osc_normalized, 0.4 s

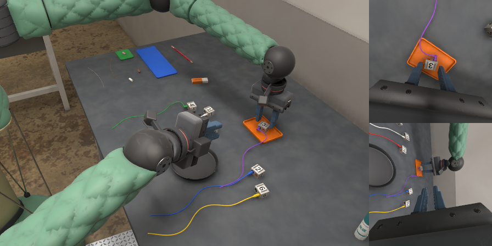R 818 178 195, 28 89 -35, 7 34 94, 16. L 890 456 38, 1 1 -100, -95 30 0, 39. Camera 987 -338 682, -33 68 -65, 90 44 1

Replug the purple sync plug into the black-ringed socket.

[0.000, 0.000, 0.000, 0.000, 0.000, 0.000, 0.72, -0.002, -0.006, 0.380, 0.000, 0.000, 0.000, 0.09]
